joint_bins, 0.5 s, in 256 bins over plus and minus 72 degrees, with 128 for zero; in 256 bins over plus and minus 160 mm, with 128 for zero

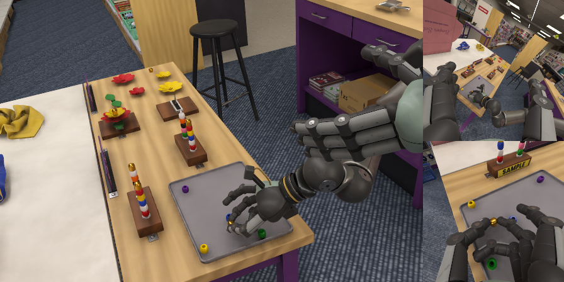R joints 38 12 -69 97 58 -77 103, 654 -20 40, 80 -6 -59, -4 -100 4, 11, tips 0 -14 144, 23 49 147, 0 14 147, -23 -22 98. L joints 31 61 18 144 -62 1 -136, 475 173 433, 70 -70 -15, -60 -68 41, 126, tips 0 76 145, 23 -74 147, 0 -74 147, -23 -74 147. Torso joints 712. Base. Camera 571 630 668, 14 -84 -53, -99 -8 -12

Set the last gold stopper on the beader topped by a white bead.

110 126 178 143 94 129 108 0 128 128 128 128 128 128 128 128 128 128 128 128 128 128 128 128 128 128 128 255 128 128 128 128 128 128 128 128 128 128 128 128 128 128 128 128
